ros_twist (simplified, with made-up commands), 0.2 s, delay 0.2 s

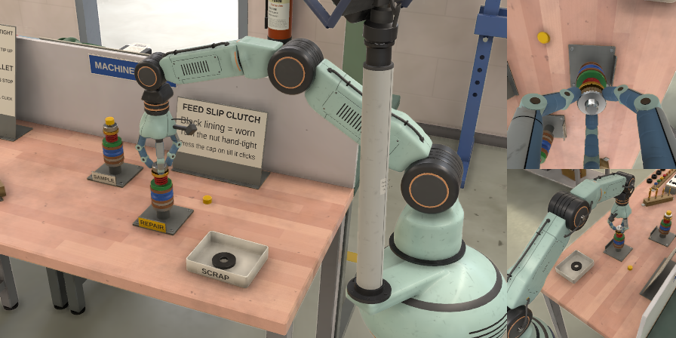R 515 398 166, 0 1 -100, -16 99 1, 33, tips 0 -24 146, 21 13 146, -22 13 146. Base. Camera -838 962 1000, 73 -46 -50, -52 -85 1

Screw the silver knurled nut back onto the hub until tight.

twist: {linear: {x: -0.002, y: 0.000, z: -0.001}, angular: {x: 0.01, y: 0.03, z: -2.08}}
gripper: {position: 0.019}
thumb: {thumb_x: 0.000, thumb_y: 0.000, thumb_z: 0.000}
index: {index_x: 0.000, index_y: 0.000, index_z: 0.000}
middle: {middle_x: 0.000, middle_y: 0.000, middle_z: 0.000}
cmd_vel: {linear: {x: 0.000, y: 0.000}, angular: {z: 0.00}}
